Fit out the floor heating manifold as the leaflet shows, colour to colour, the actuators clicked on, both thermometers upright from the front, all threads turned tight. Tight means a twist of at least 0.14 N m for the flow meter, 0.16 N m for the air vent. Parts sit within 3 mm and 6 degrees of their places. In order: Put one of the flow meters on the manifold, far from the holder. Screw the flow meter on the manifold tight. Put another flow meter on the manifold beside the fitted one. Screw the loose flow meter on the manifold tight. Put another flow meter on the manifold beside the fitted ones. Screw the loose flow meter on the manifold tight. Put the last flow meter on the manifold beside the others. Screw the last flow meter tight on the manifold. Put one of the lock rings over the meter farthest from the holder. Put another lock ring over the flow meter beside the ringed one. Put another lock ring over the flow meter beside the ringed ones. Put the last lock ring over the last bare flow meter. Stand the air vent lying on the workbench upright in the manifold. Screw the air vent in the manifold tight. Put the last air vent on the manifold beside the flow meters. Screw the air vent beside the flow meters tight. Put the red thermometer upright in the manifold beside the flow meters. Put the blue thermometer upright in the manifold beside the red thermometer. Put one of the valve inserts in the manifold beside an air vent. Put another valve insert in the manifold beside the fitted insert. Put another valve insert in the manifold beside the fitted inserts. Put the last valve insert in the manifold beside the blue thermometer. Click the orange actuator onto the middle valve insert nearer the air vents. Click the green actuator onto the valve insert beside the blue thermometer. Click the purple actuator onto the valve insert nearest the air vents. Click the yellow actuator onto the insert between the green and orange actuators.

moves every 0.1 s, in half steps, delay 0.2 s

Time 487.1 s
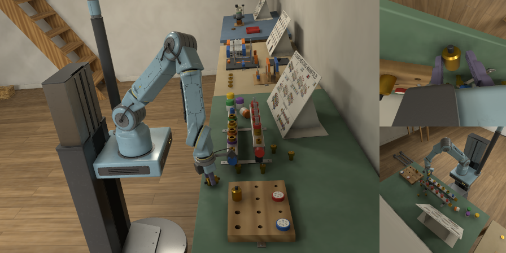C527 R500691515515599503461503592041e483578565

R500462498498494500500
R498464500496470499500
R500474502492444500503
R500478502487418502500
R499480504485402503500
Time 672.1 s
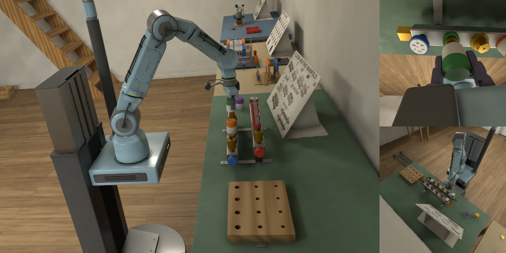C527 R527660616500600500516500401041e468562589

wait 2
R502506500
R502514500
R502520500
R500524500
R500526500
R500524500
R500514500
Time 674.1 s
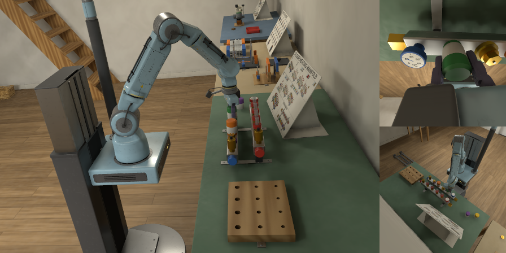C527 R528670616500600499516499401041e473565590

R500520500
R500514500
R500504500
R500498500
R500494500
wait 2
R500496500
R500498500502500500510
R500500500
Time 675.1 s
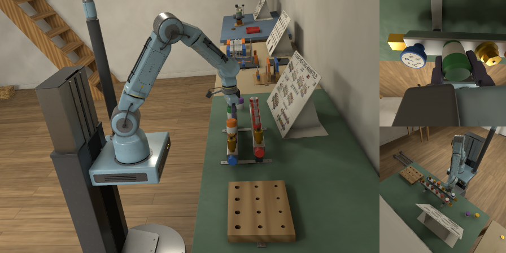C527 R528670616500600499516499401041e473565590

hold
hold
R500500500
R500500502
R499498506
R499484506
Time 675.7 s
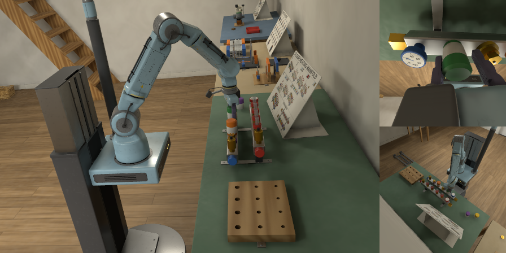C527 R528670616500600500516500401051e473565590

R500468502
R500454500
R499448504
R486452518500498500500
R476462540500496500503
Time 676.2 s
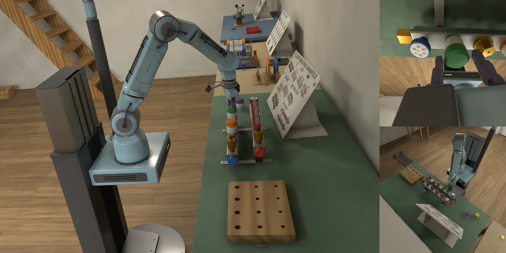C527 R528662617500600500516500401051e470563590

R483476574500494500500
R500490602500492500500
R511504617500490502500e540530545
R517510616500488502500
R522516613500488500500
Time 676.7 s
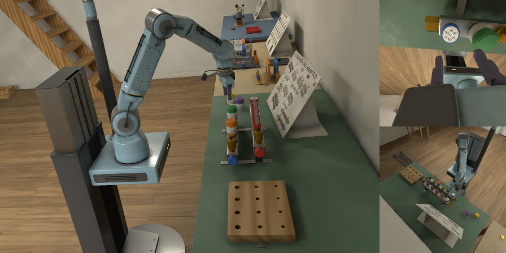C527 R525654636500600500521500402054e466561595

R524520613500488498500
R527526611500486500500
R531532608502488500500
R534540603502490500500
R538546595500490498500
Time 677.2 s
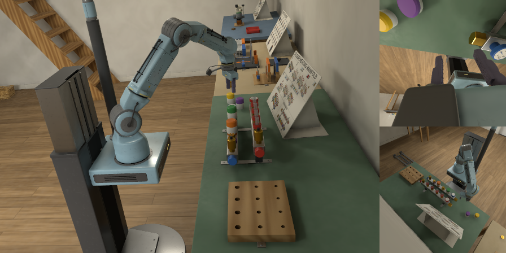C527 R532660667500600499532499405054e479574612

R541556582500492498500
R538560563500494500500
R526554534502496500500
R514542513
R506520501
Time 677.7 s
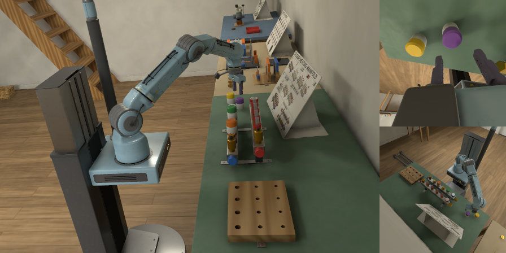C527 R542673689499600499540500408054e490596631

R502506500
hold
hold
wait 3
R503510496
R505520495
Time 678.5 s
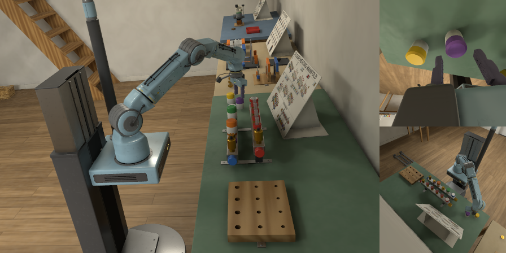C527 R543677690500600500540500408054e492601632

R505530497
R500534498
R498538500
R500536500
R500532500
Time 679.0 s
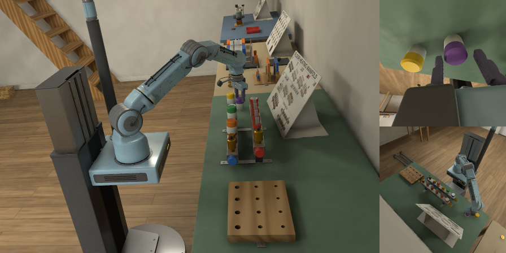C527 R544683689500600500540500408054e493603633

R500526498
R501514496
R503504496498500500460
R502500498498500500460
R500500500500500500460
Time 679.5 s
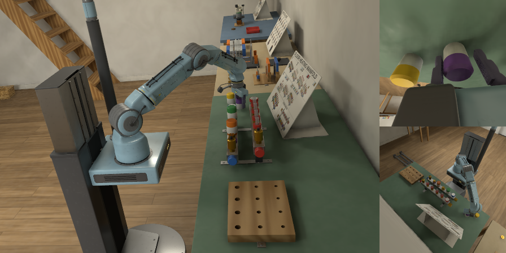C527 R544691689500600500540500408054e495607633

R500500500500500500460
R500500500500500500490
R500500500500500500490
R500500500500500500490
hold
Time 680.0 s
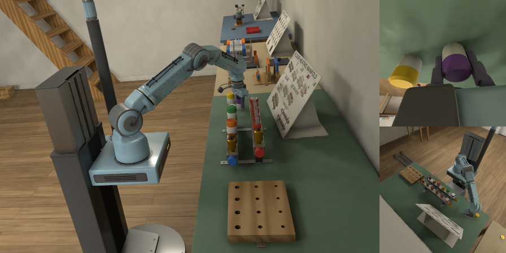C527 R544691688500600499540499408041e495607634

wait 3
R500484500
R498468500
R499452494502502498500
R497444483500506500500
R495430456500512500500
R491422433500518500500e481426441
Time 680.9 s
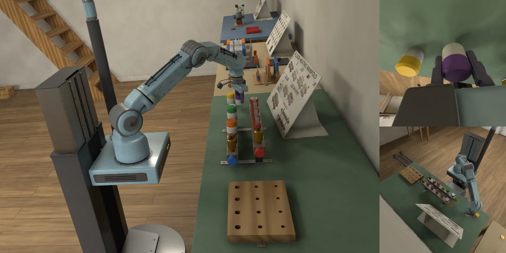C527 R544683688501600500539500408041e493603632

R489426412500522500500
R488436400498524502500
R485446393500526502500
R486452389500526500500
R484458385498528500500
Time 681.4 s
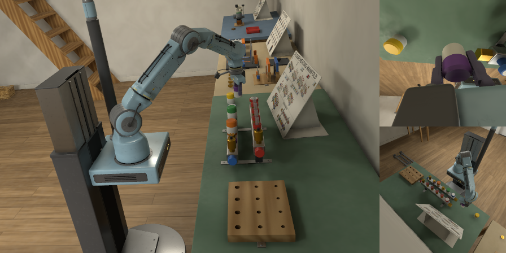C527 R541664666500600500520500402041e487584617

R485464383498530502500
R485470383500532502500
R484472385500532500500
R483474382500532500500
R485478381500532502500
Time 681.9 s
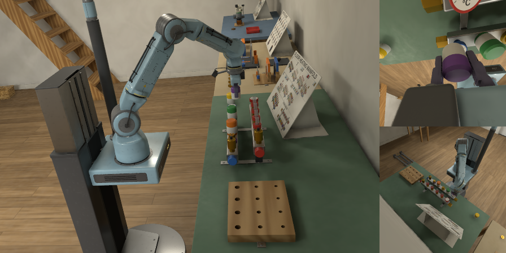C527 R536655634500600500492500400041e475568599

R486484379498532502500
R483488380498530500500
R483490382500528500500
R485496381500526500500
R486502379500526500500
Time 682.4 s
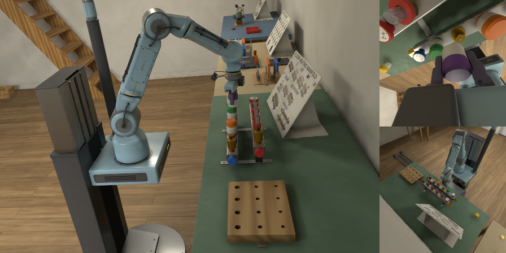C527 R531650601501600500463500407041e463559587

R485510381500524500500
R485524391498520502500
R487536412498514502500
R493542445500510500500
R497538477
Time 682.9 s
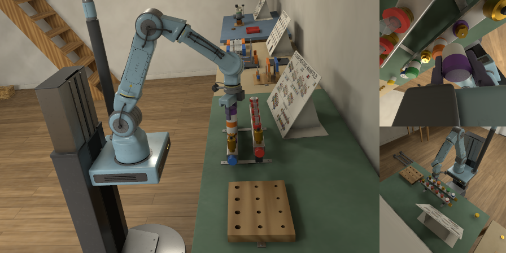C527 R527653570500600500444500417041e459558577

R499524496
hold
hold
hold
hold
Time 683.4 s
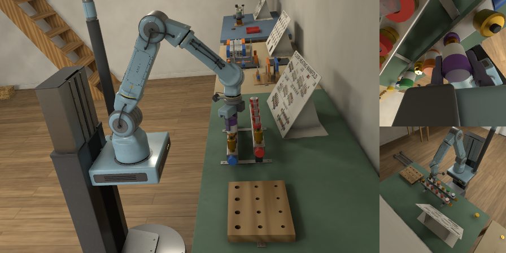C527 R526660565500600500441500419041e463560574

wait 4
R500510498
R498520498
R498524498
R498524500
R500526500
R500524500
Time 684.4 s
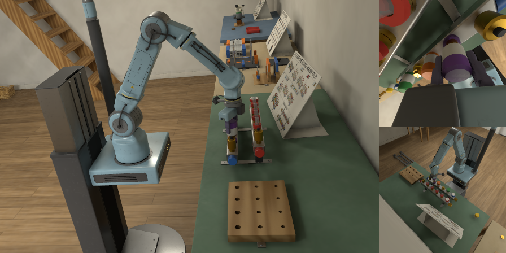C527 R526663564500600500441500419041e464561573

R500514500
hold
hold
R498506502
R496504501
R494504499
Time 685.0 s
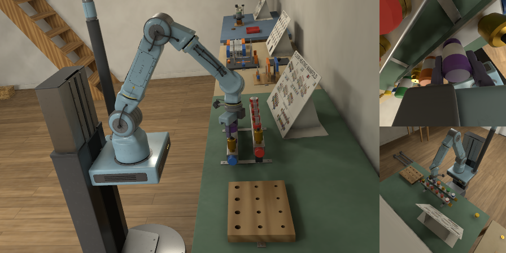C527 R526667564500600500441500419041e467562573

R497504495
R503500495
R505500495
R506500499
R506498501
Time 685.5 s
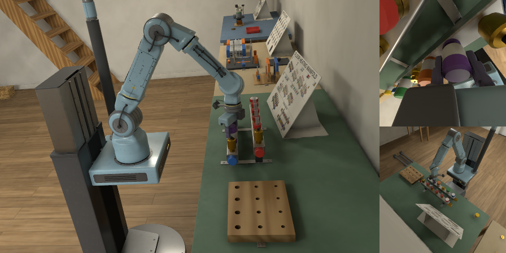C527 R526668564500600501441500419041e467562573

R505498505
R501498504
R497498504
R496498501500500500500
R500500500
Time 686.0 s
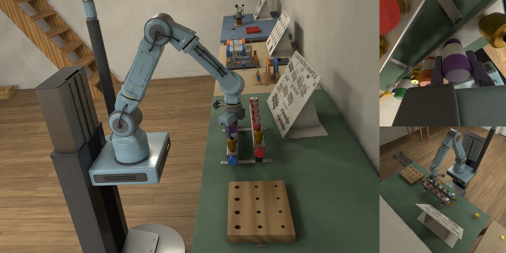C527 R526668565500600500441500419041e467562573

R502502498
hold
R500500498
hold
hold
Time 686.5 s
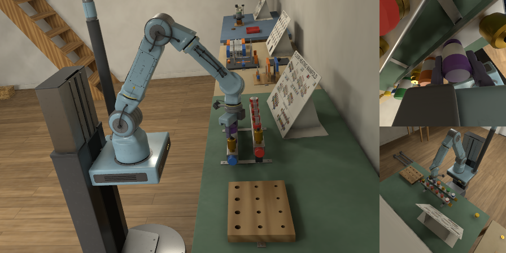C527 R526668564500600500441500419041e467562573

R500508500
R500518500
R500522500e512508490
R500522500
R502522498
hold
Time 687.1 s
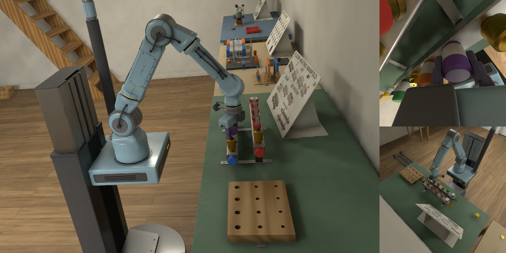C527 R526670564500600500441500419041e468563572

hold
R502514498
R502506498
R502500498
R502496498
R502494498
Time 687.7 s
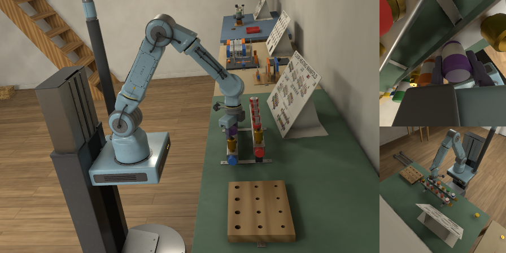C527 R526670564500600500441499419041e468563572

hold
hold
R502496498
R502500498500500500510
hold
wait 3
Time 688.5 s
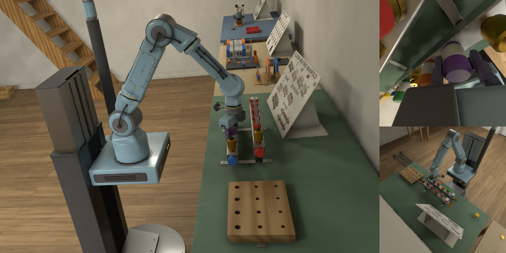C527 R526670564500600499441499419051e468563572

R502500502
R503498505
R503484505
R502466502
R500452500
R499444506
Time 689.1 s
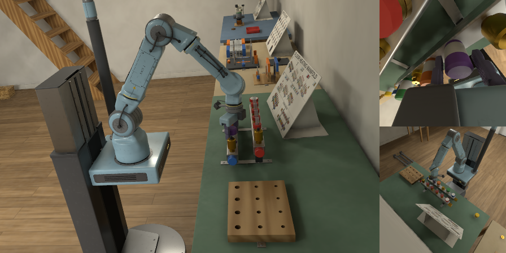C527 R527668565500600500441499419051e468563572

R502442529500494500500
R504446560500490500503
R503458595500486500500
R505472617502482500500
R505486627502478500500
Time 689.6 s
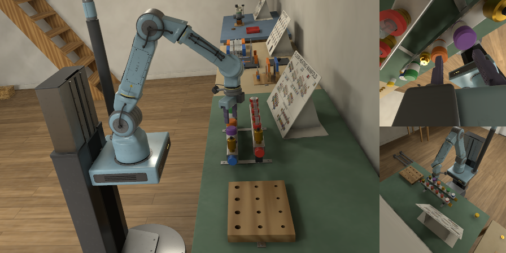C527 R527653574500600499445500416054e460558576

R505494627500476500500
R505498629500472500500
R505502627500472500500
R506506632500470500500
R505510627500470500500
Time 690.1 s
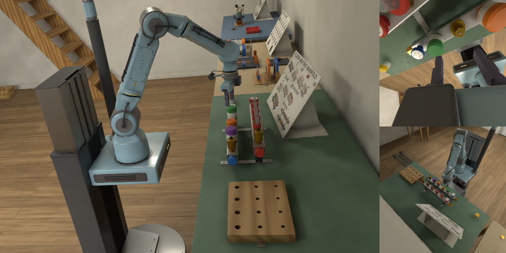C527 R529650609500600500466500406054e461558587

R505512627502470500500
R505514629502468500500
R505516626500470500500
R505518627500470498500
R505522627502470498500e541550561
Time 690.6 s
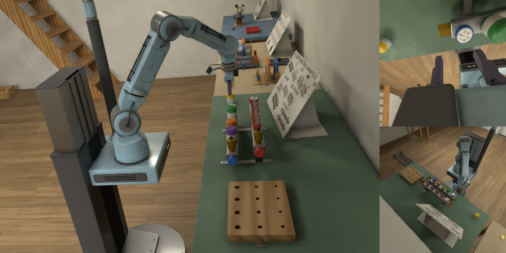C527 R530653645499600499494499400054e470565601

R505524627502470500500
R508528624500472500500
R505530626500474500500
R506538624502476500500
R507544618502478498500
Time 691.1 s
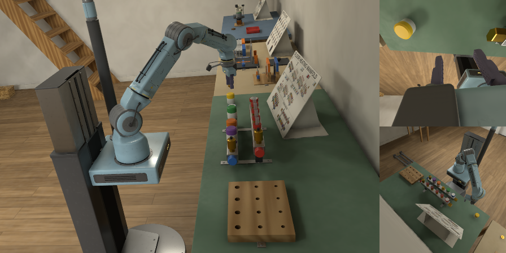C527 R532659680500600499522499403054e481580620

R505554607500482498500
R504562591500486500500
R503558554502492500500
R503546517502496498500
R502526500
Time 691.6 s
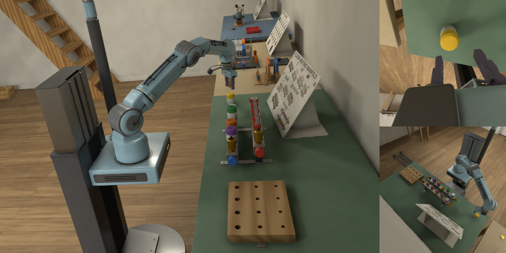C527 R533673709499600499539499408054e486605644

R502510500
hold
hold
hold
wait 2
R500508498
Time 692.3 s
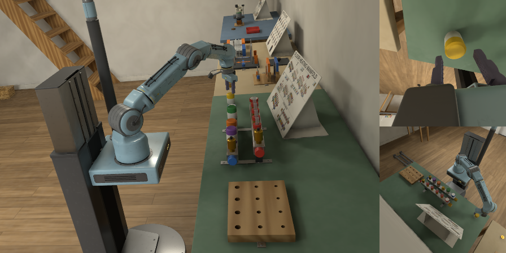C527 R533678710500600500540500408054e487609646

R500518498
R500526498
R500532500
R500538500
R500538498
R500532498
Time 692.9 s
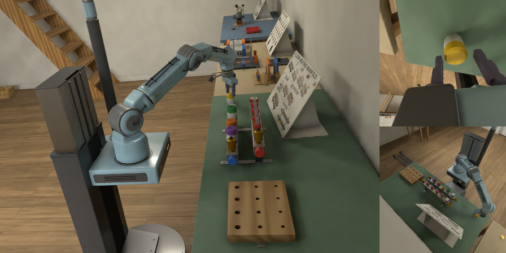C527 R533683710500600500540500408054e487611646

R500524498
R503516496
R503506496500500500460
R500500498500500500460
R500498500500500500460
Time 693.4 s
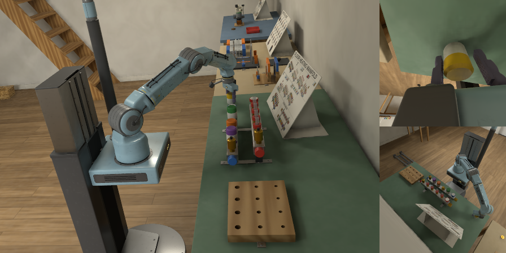C527 R534691709500600500540500408054e489614647

hold
R500500500
hold
R500500500500500500460
R500500500500500500460
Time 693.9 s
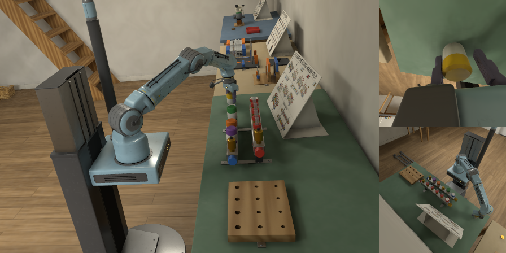C527 R534691709500600500540500408052e489614646

R500500500500500500490
R500500500500500500490
R500500500500500500490
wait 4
R500486500
R500470498
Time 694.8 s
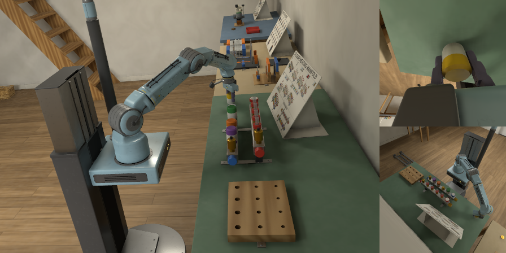C527 R534691709500600500540500408041e489614647

R499452485500504500500
R498442469500510500500
R498432438500516500500e499424447
R497430412498522500500
R497434391498528502500
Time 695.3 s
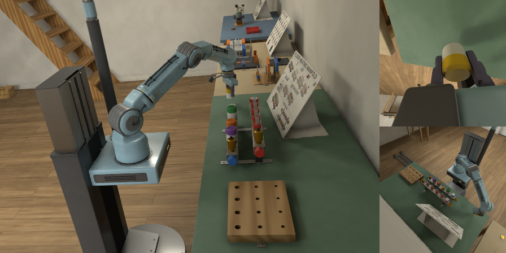C527 R533680704500600500535500406041e488607643

R494442387500530502500
R496448379500534500500
R495450374500536500500
R496458379498538502500
R498462377498540502500
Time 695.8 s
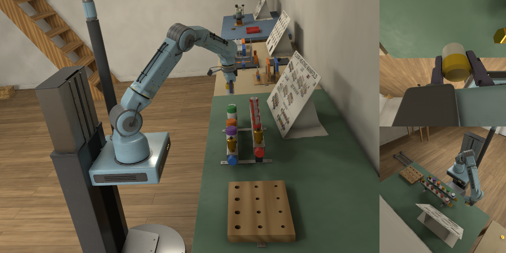C527 R532663673501600500507500400041e483582621

R497466375500540502500
R495470373500538500500
R497474373498536500500
R497476373498534500500
R495484371500534502500
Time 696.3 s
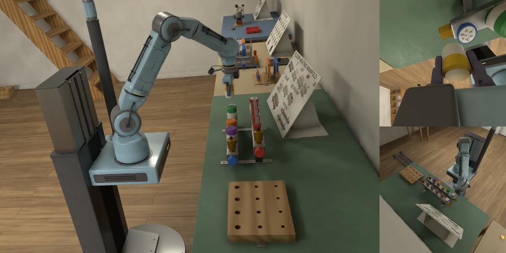C527 R531654639501600500471500404041e471566602

R495494374500530502500
R498510379500526500500
R496524397500520500500
R497536434498514500500e509504473
R498540471
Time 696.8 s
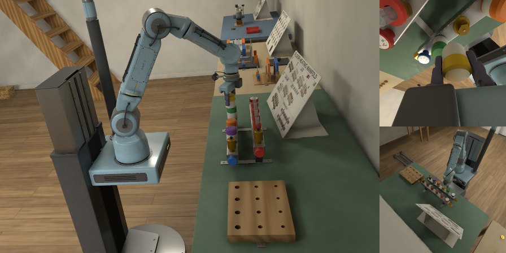C527 R530653605500600500445501416041e463559589

R501526494500502500500
hold
R500500500
hold
hold
hold
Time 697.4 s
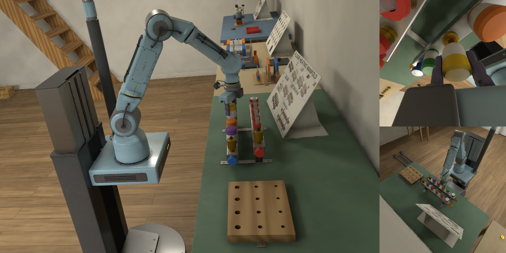C527 R529660598500600500441500419041e466561585

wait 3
R502508498
R504518499
R502524498
R500524500
R500526500
R500524500
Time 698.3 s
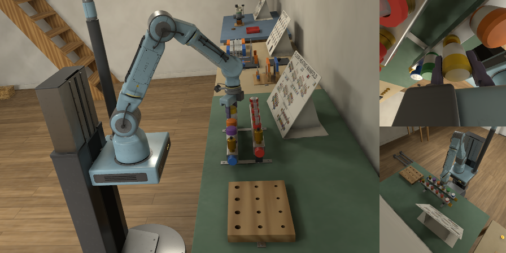C527 R530664598500600500441500419041e468562585

R498514500
hold
hold
R496504499
R494502499
R496502497
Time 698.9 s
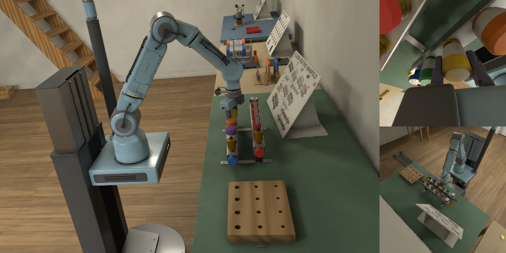C527 R530667598500600500441500419041e470563585

R499500496
R501500494
R505500495
R506500499498500502500
R505500503
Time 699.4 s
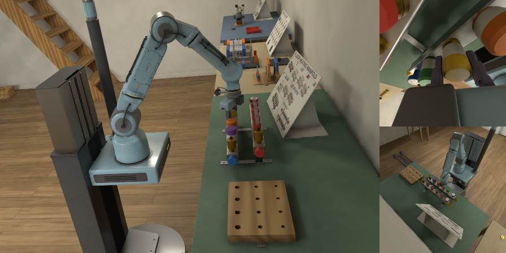C527 R530667598501600501441501419041e470563585

R503500505
R499498504
R495498503
R494500501
R498502498
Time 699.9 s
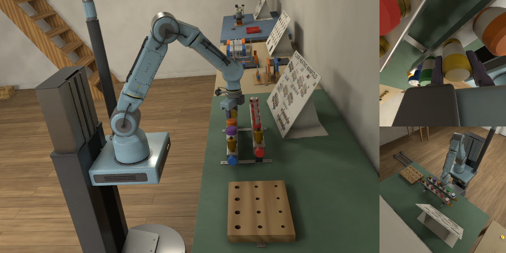C527 R530667598500600499441499419041e470564586

R502502498
hold
hold
hold
R500508500
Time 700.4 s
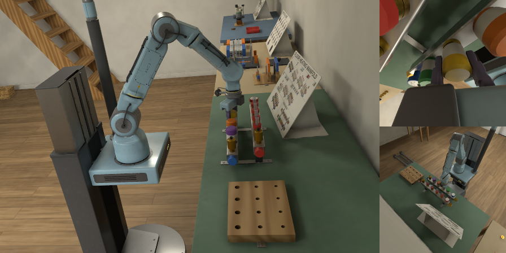C527 R530668598500600500441500419041e470564586

R500518500
R500522500
R500520500
R500520500
hold
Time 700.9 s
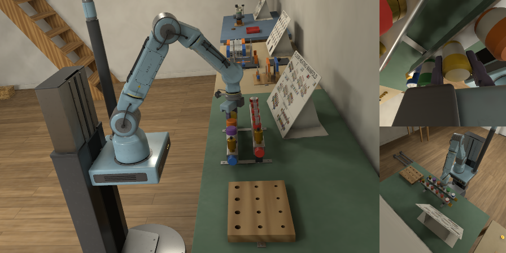C527 R530670598500600500441500419041e472564586

hold
R500512500
R500504500
R500498500
R500494500
R500492500
hold
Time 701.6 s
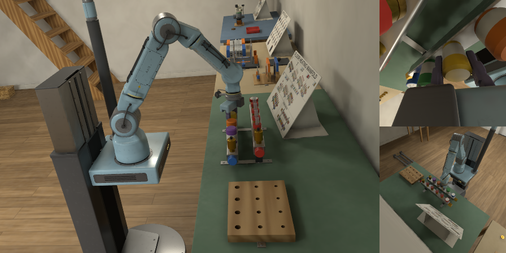C527 R530670598500600500441500419041e471564586

hold
R500494500
R500498500500500500510
hold
hold
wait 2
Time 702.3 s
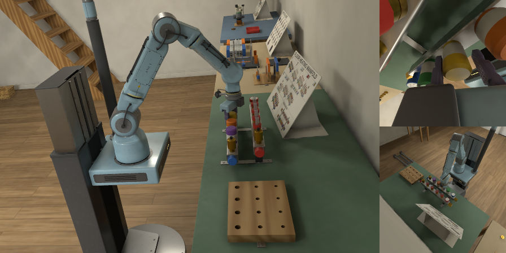C527 R530670598500600500441500419051e471564586

R502502502
R503498505
R504484503
R502468500
R500454500
R496446501
R474444497
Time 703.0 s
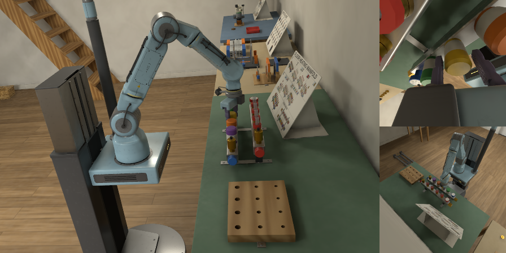C527 R531666599500600500441500419051e470563586

R446446493500500500521
R426440491
R416432489
R416434489
R424440493
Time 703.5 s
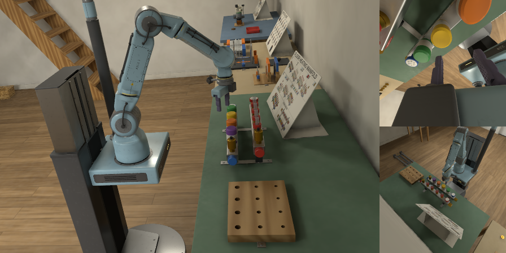C527 R520651598500600500441500419058e453555585

R450460496
R472478498
R490494500
hold
R500500500
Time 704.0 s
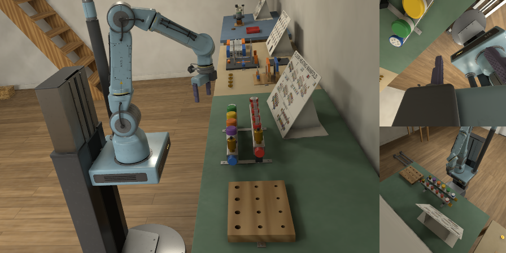C527 R503637596501600500441500419072e432549585

hold
hold
hold
hold
hold
